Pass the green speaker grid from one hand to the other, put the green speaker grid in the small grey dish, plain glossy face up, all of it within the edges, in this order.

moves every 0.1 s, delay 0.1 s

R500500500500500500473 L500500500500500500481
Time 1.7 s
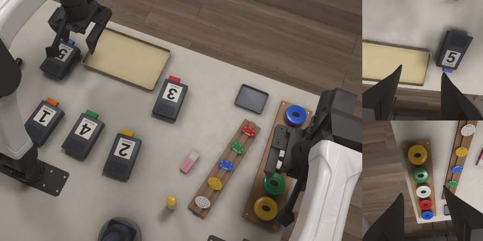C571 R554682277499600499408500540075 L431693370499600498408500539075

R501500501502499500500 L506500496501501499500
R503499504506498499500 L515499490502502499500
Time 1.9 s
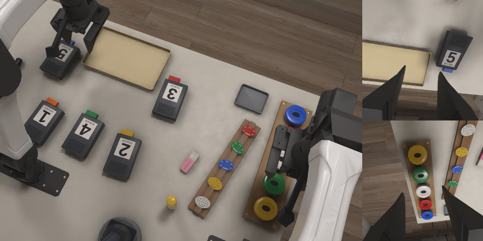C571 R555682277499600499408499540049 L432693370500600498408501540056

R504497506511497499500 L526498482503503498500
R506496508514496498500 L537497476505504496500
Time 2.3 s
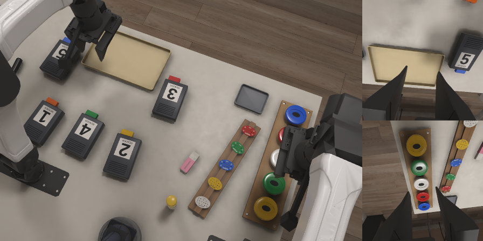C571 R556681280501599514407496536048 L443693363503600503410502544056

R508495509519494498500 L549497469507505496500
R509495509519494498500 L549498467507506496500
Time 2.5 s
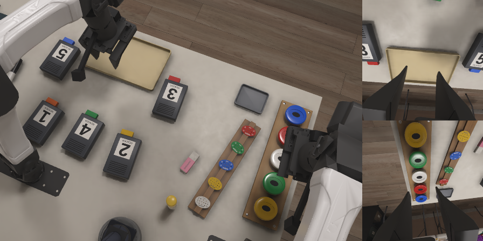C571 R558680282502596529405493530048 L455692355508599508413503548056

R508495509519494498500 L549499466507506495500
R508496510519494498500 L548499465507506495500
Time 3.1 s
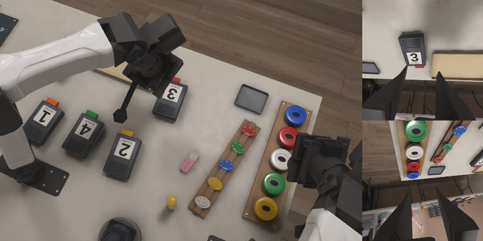C571 R562678287501579561402489516048 L481691337518597519419504558056

R507495509519494498500 L552503467507506496500
R507495509519494498500 L550504469507506496500
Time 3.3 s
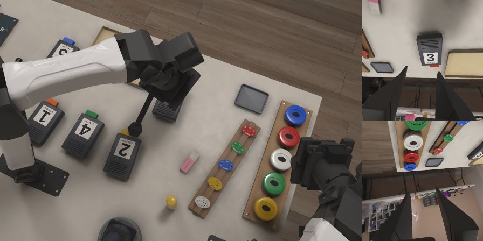C571 R564677289499570571401488510048 L491692330522595522422504562056

R506495509519494498500 L549505470507506495500
R507495509519494498500 L550506469507506495500
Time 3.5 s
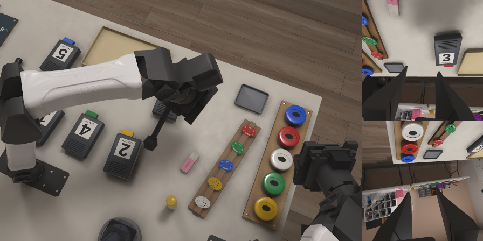C571 R565676291497561580401489504048 L501692324526593525424503565056

R506495509519494498500 L551507468507505495500
R507494509520494497500 L551508469507505495500
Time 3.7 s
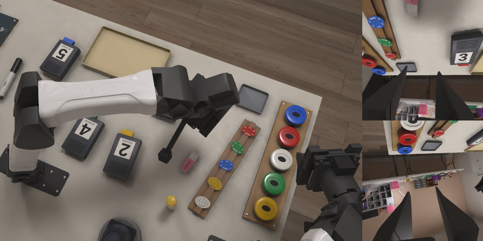C571 R567675293494550586400490499048 L510693317530591528427503569056

R506494509520493497500 L549511471507506496500
R506493509519493497500 L547514473506506496500
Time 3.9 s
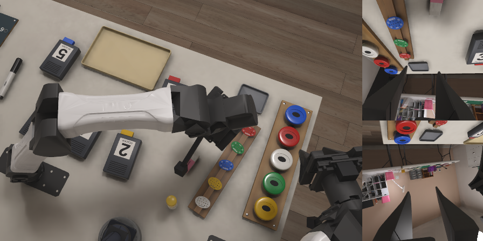C571 R568673295491535593400493493048 L522695310536588532431502572056

R506493509518494498500 L539519479505505497500
R506495507515495499500 L527523488504503499500
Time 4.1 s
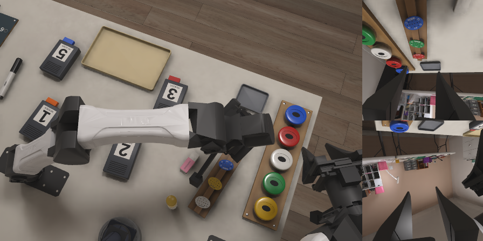C571 R569672296488526596401496489048 L529697306539586533433502574056

R504496505512496499500 L517521495
R503497504509497499500 L510516499
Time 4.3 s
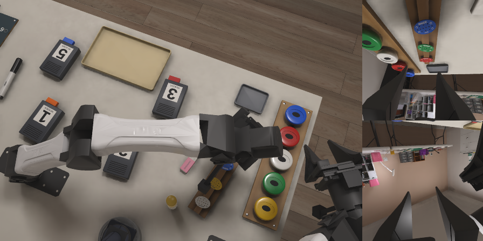C571 R571671298485517597401498485048 L534702304540585535434500575056

L505509501
L503504501
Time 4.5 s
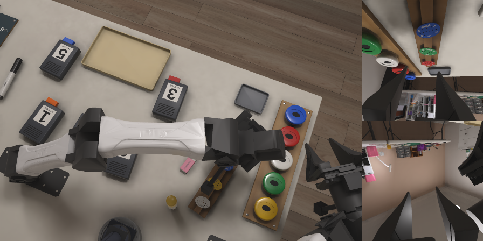C571 R571671298483511598401500483048 L535704305540585535434500575056

R500500500501500500500
R500500500
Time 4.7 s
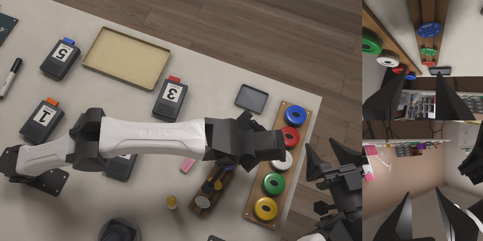C571 R571671299483511598401500483048 L535704304540585535434500575056

hold
L501504501500500500497
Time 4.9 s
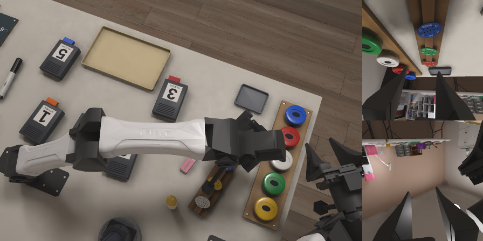C571 R571671299483511598401500483048 L535704304540585535434500575056

L501507502
L499513503498501501500
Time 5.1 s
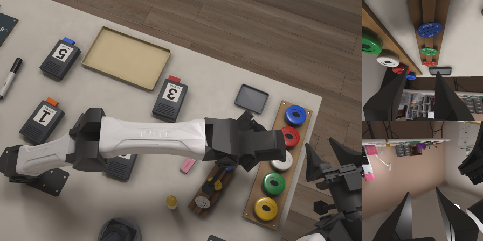C571 R571671299483511598401500483048 L536704305540585535434501575053

L498518506496500501500
L498522509495500500500
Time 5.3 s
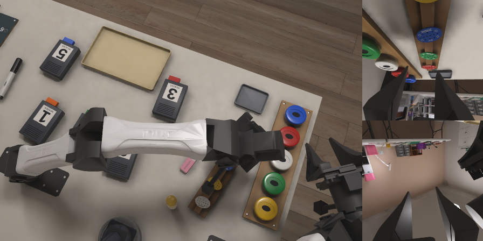C571 R571671299483511598401500483048 L535708305539586533434501575053

L500520509
L502516507498500499500
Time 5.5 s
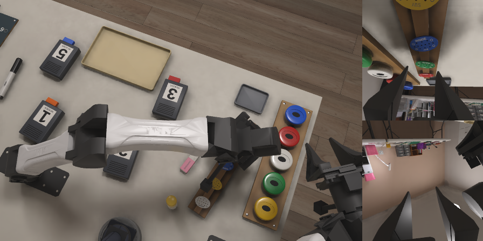C571 R571671299483511598401500483048 L534715307538587530434503575053

L505510504
L505506502
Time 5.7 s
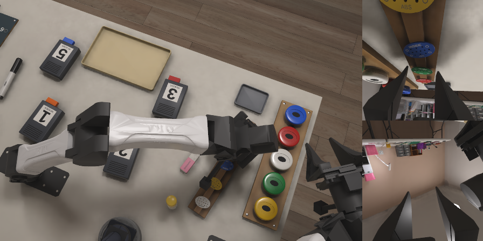C571 R571671299483511598401500483048 L535717308538587530434504575053

L503507501
hold
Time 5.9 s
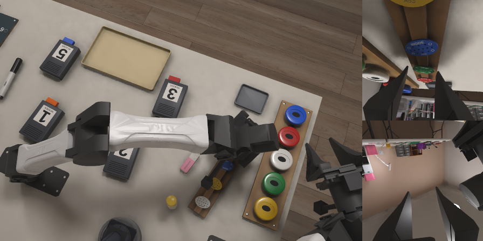C571 R571671299483511598401500483048 L536717308540587530434505575053

hold
L499507501
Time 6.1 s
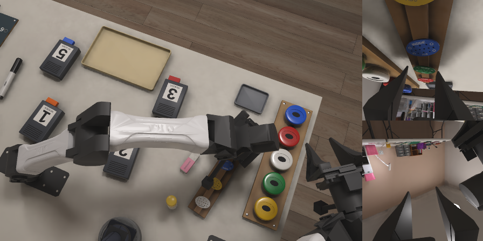C571 R571671299483511598401500483048 L536717308540587530434505575053

L499507501499500501493
L498506501
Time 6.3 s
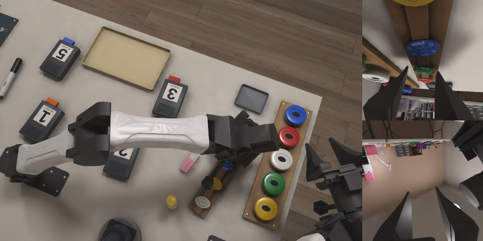C571 R571671299483511598401500483048 L536717308540587530434505575047

L497506501
L497505501500500501491
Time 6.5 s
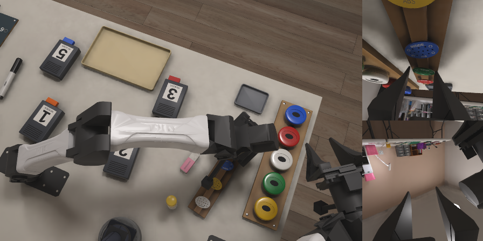C571 R571671299483511598401500483048 L536718308539587529434505575046

hold
L499500501500500501496
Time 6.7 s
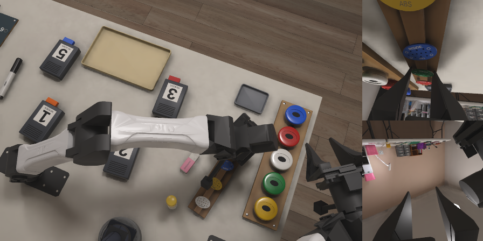C571 R571671299483511598401500483048 L536718308539587530434504575039

L499491500
L499480503499500499500
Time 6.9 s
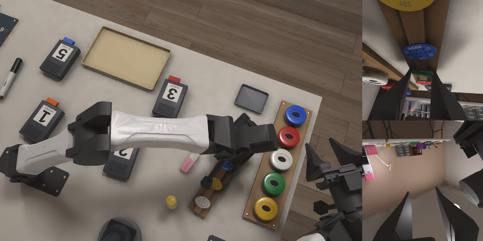C571 R571671299483511598401500483048 L535717308539587530434504575039

L499473507495500496500
L498469509491501492500
